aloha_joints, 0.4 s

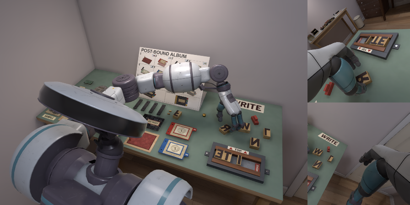R joints 80 87 -8 109 -93 90 -161, 605 -558 300, 0 0 -100, 100 0 0, 119, tips 21 -14 152, 30 130 154, 6 130 155. L joints 120 10 -78 76 111 -76 -54, 719 -218 58, 0 0 -100, 47 88 0, 59, tips 21 -18 153, 30 -98 154, 6 -98 154. Torso joints 273. Camera -74 -317 817, 65 42 -64, 50 -86 -6
[2.100, 0.169, -1.364, 1.329, 1.937, -1.329, -0.946, 0.50, 0.021, -0.018, 0.153, 0.030, -0.098, 0.154, 0.006, -0.098, 0.154, 1.404, 1.518, -0.131, 1.896, -1.624, 1.579, -2.810, 1.00, 0.021, -0.014, 0.152, 0.030, 0.130, 0.154, 0.006, 0.130, 0.155, 0.273]

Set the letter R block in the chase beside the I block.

[2.080, 0.163, -1.367, 1.316, 1.927, -1.333, -0.974, 0.41, 0.021, -0.024, 0.153, 0.030, -0.093, 0.154, 0.006, -0.093, 0.154, 1.405, 1.516, -0.132, 1.895, -1.626, 1.580, -2.810, 1.00, 0.021, -0.014, 0.152, 0.030, 0.130, 0.154, 0.006, 0.130, 0.155, 0.273]
